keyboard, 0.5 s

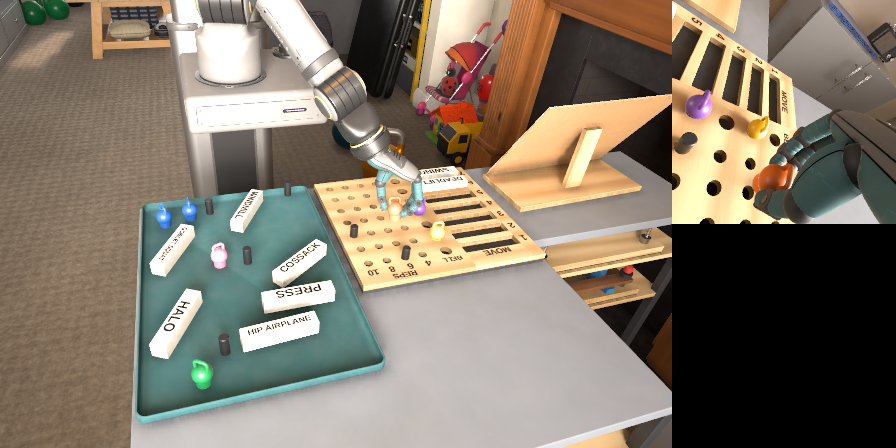R 124 461 678, 0 100 0, 97 0 -24, 21, tips 13 20 105, 18 54 105, 3 53 105. Base. Camera 548, 3 60 80, 100 -5 0

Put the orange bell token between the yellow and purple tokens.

> d50 f24 w32 q10 x15
